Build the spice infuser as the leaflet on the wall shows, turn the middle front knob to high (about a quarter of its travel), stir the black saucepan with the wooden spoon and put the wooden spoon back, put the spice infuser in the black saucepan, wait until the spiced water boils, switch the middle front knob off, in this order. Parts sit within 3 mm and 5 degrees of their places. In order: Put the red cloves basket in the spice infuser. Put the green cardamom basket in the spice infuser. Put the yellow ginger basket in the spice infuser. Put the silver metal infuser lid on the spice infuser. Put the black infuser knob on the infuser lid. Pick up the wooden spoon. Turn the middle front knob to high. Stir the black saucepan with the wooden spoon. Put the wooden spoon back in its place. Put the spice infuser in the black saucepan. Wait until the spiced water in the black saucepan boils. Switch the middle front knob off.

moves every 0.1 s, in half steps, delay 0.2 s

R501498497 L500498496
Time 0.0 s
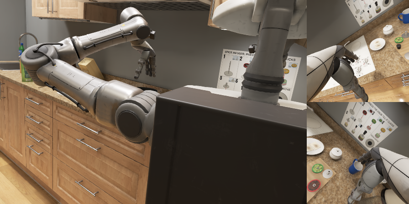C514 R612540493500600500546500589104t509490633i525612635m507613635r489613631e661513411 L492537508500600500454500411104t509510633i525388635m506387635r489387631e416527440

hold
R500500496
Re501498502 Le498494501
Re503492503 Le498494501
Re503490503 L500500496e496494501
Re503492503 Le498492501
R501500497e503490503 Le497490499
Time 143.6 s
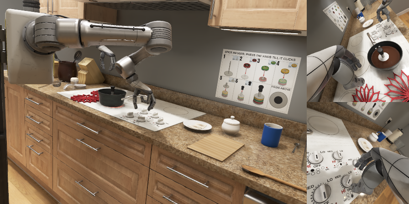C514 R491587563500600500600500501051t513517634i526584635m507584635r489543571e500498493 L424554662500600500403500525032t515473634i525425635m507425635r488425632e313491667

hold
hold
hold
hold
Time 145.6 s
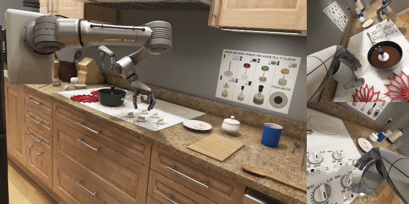C514 R491587563500600500600500501051t513517634i526584635m507584635r489543571e500498493 L424554662500600500403500525032t515473634i525425635m507425635r488425632e313491667

hold
hold
hold
hold
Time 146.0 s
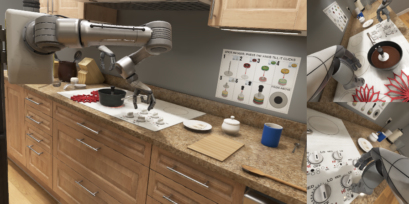C514 R491587563500600500600500501051t513517634i526584635m507584635r489543571e500498493 L424554662500600500403500525032t515473634i525425635m507425635r488425632e313491667

hold
hold
hold
hold
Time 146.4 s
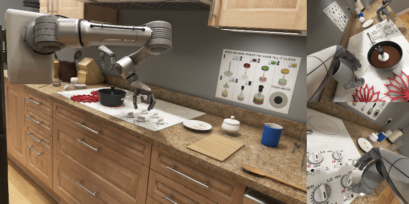C514 R491587563500600500600500501051t513517634i526584635m507584635r489543571e500498493 L424554662500600500403500525032t515473634i525425635m507425635r488425632e313491667

hold
hold
hold
hold
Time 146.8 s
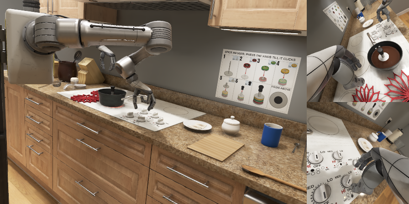C514 R491587563500600500600500501051t513517634i526584635m507584635r489543571e500498493 L424554662500600500403500525032t515473634i525425635m507425635r488425632e313491667

hold
hold
hold
hold
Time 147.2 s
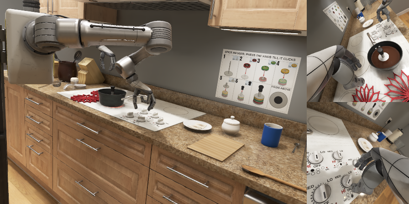C514 R491587563500600500600500501051t513517634i526584635m507584635r489543571e500498493 L424554662500600500403500525032t515473634i525425635m507425635r488425632e313491667

hold
hold
hold
hold
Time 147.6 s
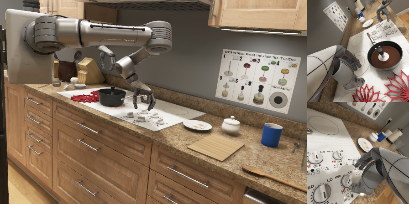C514 R491587563500600500600500501051t513517634i526584635m507584635r489543571e500498493 L424554662500600500403500525032t515473634i525425635m507425635r488425632e313491667

hold
hold
hold
hold
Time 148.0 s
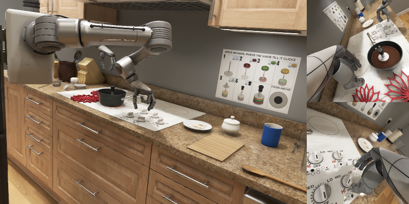C514 R491587563500600500600500501051t513517634i526584635m507584635r489543571e500498493 L424554662500600500403500525032t515473634i525425635m507425635r488425632e313491667

hold
hold
hold
hold
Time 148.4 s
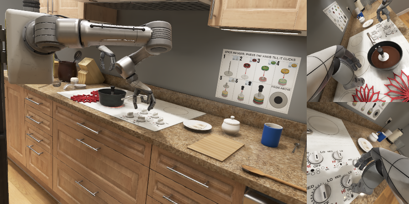C514 R491587563500600500600500501051t513517634i526584635m507584635r489543571e500498493 L424554662500600500403500525032t515473634i525425635m507425635r488425632e313491667

hold
hold
hold
hold
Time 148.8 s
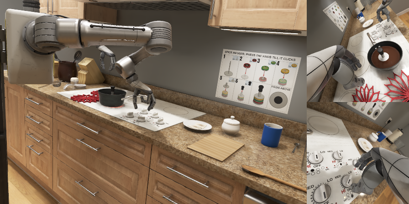C514 R491587563500600500600500501051t513517634i526584635m507584635r489543571e500498493 L424554662500600500403500525032t515473634i525425635m507425635r488425632e313491667

hold
hold
hold
hold
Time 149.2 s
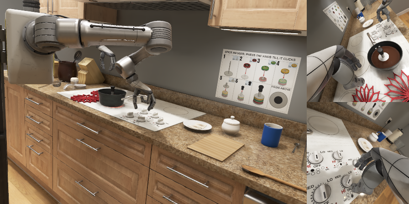C514 R491587563500600500600500501051t513517634i526584635m507584635r489543571e500498493 L424554662500600500403500525032t515473634i525425635m507425635r488425632e313491667

hold
hold
hold
hold
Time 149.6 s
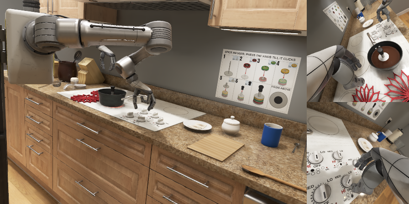C514 R491587563500600500600500501051t513517634i526584635m507584635r489543571e500498493 L424554662500600500403500525032t515473634i525425635m507425635r488425632e313491667

hold
hold
hold
hold
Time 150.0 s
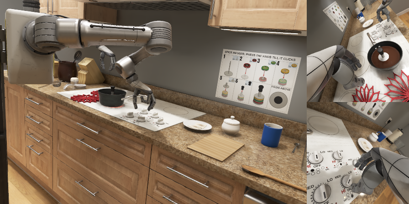C514 R491587563500600500600500501051t513517634i526584635m507584635r489543571e500498493 L424554662500600500403500525032t515473634i525425635m507425635r488425632e313491667

hold
hold
hold
hold
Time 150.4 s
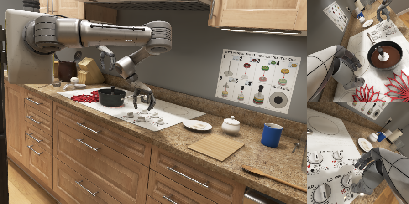C514 R491587563500600500600500501051t513517634i526584635m507584635r489543571e500498493 L424554662500600500403500525032t515473634i525425635m507425635r488425632e313491667

hold
hold
hold
hold
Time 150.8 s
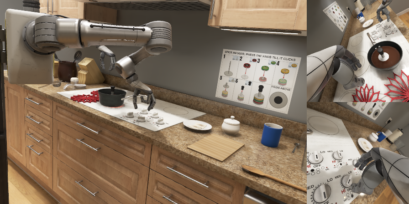C514 R491587563500600500600500501051t513517634i526584635m507584635r489543571e500498493 L424554662500600500403500525032t515473634i525425635m507425635r488425632e313491667

hold
hold
hold
hold
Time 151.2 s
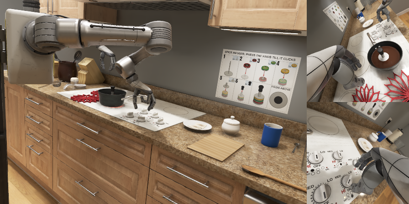C514 R491587563500600500600500501051t513517634i526584635m507584635r489543571e500498493 L424554662500600500403500525032t515473634i525425635m507425635r488425632e313491667

hold
hold
hold
hold
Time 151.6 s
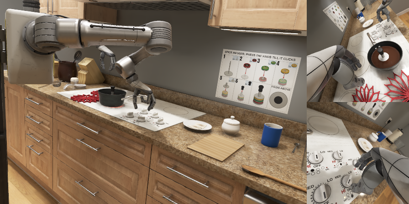C514 R491587563500600500600500501051t513517634i526584635m507584635r489543571e500498493 L424554662500600500403500525032t515473634i525425635m507425635r488425632e313491667

hold
hold
hold
hold
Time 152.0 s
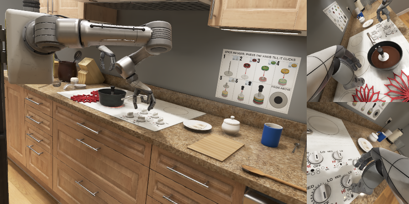C514 R491587563500600500600500501051t513517634i526584635m507584635r489543571e500498493 L424554662500600500403500525032t515473634i525425635m507425635r488425632e313491667

hold
hold
hold
hold
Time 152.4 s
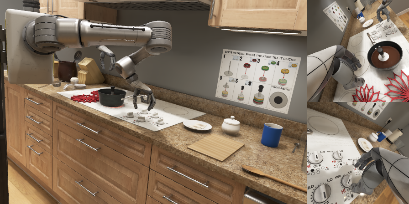C514 R491587563500600500600500501051t513517634i526584635m507584635r489543571e500498493 L424554662500600500403500525032t515473634i525425635m507425635r488425632e313491667

hold
hold
hold
hold
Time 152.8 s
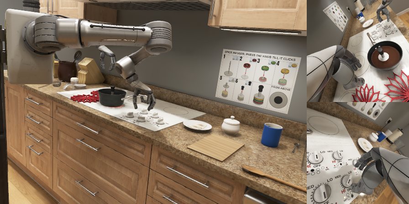C514 R491587563500600500600500501051t513517634i526584635m507584635r489543571e500498493 L424554662500600500403500525032t515473634i525425635m507425635r488425632e313491667

hold
hold
hold
hold
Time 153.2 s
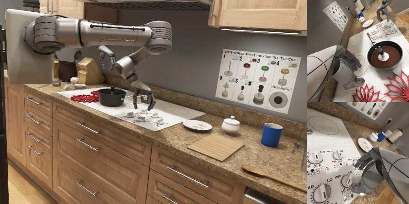C514 R491587563500600500600500501051t513517634i526584635m507584635r489543571e500498493 L424554662500600500403500525032t515473634i525425635m507425635r488425632e313491667

hold
hold
hold
hold
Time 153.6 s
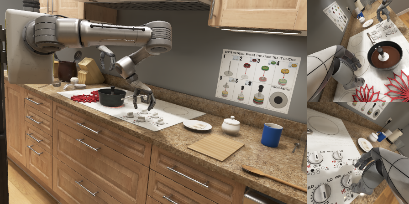C514 R491587563500600500600500501051t513517634i526584635m507584635r489543571e500498493 L424554662500600500403500525032t515473634i525425635m507425635r488425632e313491667

hold
hold
hold
hold
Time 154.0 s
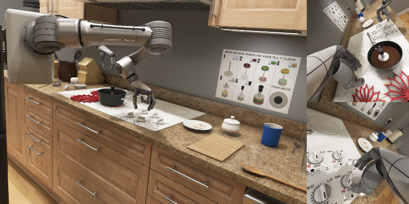C514 R491587563500600500600500501051t513517634i526584635m507584635r489543571e500498493 L424554662500600500403500525032t515473634i525425635m507425635r488425632e313491667

hold
hold
hold
hold
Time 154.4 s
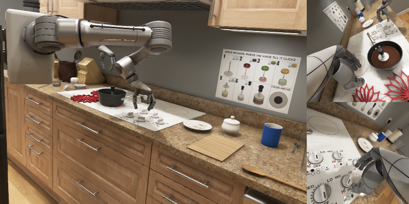C514 R491587563500600500600500501051t513517634i526584635m507584635r489543571e500498493 L424554662500600500403500525032t515473634i525425635m507425635r488425632e313491667

hold
hold
hold
hold
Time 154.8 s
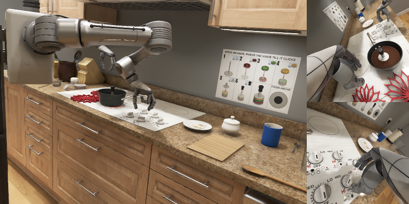C514 R491587563500600500600500501051t513517634i526584635m507584635r489543571e500498493 L424554662500600500403500525032t515473634i525425635m507425635r488425632e313491667

hold
hold
hold
hold
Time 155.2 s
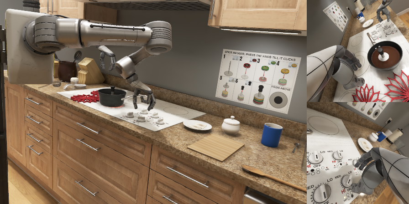C514 R491587563500600500600500501051t513517634i526584635m507584635r489543571e500498493 L424554662500600500403500525032t515473634i525425635m507425635r488425632e313491667

hold
hold
hold
hold
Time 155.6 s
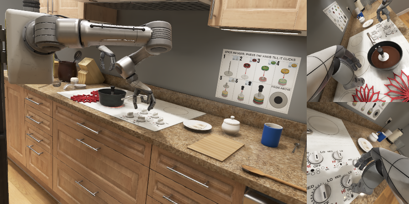C514 R491587563500600500600500501051t513517634i526584635m507584635r489543571e500498493 L424554662500600500403500525032t515473634i525425635m507425635r488425632e313491667

hold
hold
hold
hold
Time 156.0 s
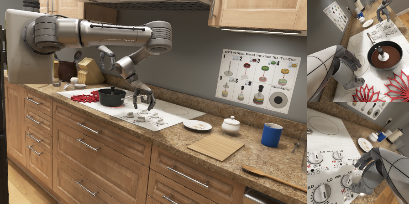C514 R491587563500600500600500501051t513517634i526584635m507584635r489543571e500498493 L424554662500600500403500525032t515473634i525425635m507425635r488425632e313491667

hold
hold
hold
hold
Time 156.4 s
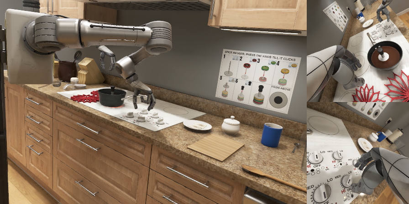C514 R491587563500600500600500501051t513517634i526584635m507584635r489543571e500498493 L424554662500600500403500525032t515473634i525425635m507425635r488425632e313491667

hold
hold
hold
hold
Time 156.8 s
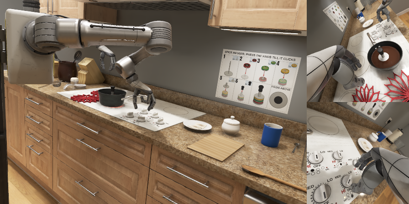C514 R491587563500600500600500501051t513517634i526584635m507584635r489543571e500498493 L424554662500600500403500525032t515473634i525425635m507425635r488425632e313491667

hold
hold
hold
hold
